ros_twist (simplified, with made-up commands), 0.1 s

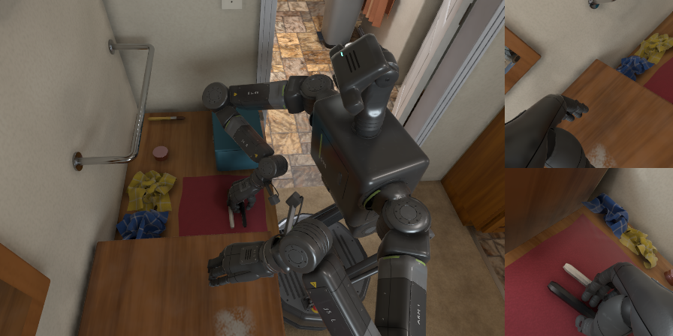R 320 -107 19, -5 1 -100, 99 -14 -5, 20, tips 15 29 125, 20 64 125, 4 63 125, -13 62 122, -28 61 109. L 420 202 316, 0 0 -100, -91 42 0, 96, tips 15 12 123, 21 -106 124, 4 -106 125, -13 -107 122, -28 -104 102. Base. Camera 503 442 1021, -21 -56 -80, -95 31 3

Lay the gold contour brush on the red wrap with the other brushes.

right_twist: {linear: {x: 0.000, y: 0.000, z: 0.000}, angular: {x: 0.00, y: 0.00, z: 0.00}}
right_gripper: {position: 0.021}
right_thumb: {thumb_x: 0.000, thumb_y: 0.000, thumb_z: 0.000}
right_index: {index_x: 0.000, index_y: 0.000, index_z: 0.000}
right_middle: {middle_x: 0.000, middle_y: 0.000, middle_z: 0.000}
right_ring: {ring_x: 0.000, ring_y: 0.000, ring_z: 0.000}
right_little: {little_x: 0.000, little_y: 0.000, little_z: 0.000}
left_twist: {linear: {x: 0.000, y: 0.000, z: 0.000}, angular: {x: 0.00, y: 0.00, z: 0.00}}
left_gripper: {position: 0.096}
left_thumb: {thumb_x: 0.000, thumb_y: 0.000, thumb_z: 0.000}
left_index: {index_x: 0.000, index_y: 0.000, index_z: 0.000}
left_middle: {middle_x: 0.000, middle_y: 0.000, middle_z: 0.000}
left_ring: {ring_x: 0.000, ring_y: 0.000, ring_z: 0.000}
left_little: {little_x: 0.000, little_y: 0.000, little_z: 0.000}
cmd_vel: {linear: {x: 0.000, y: 0.000}, angular: {z: 0.00}}
